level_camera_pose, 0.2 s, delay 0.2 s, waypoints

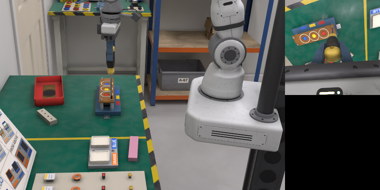R -93 459 1208, -1 100 0, -10 0 -100, 31. Base. Camera 691, 2 45 89, 100 -4 0
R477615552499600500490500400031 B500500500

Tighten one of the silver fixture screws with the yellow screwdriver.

R477615551500600500575500434000
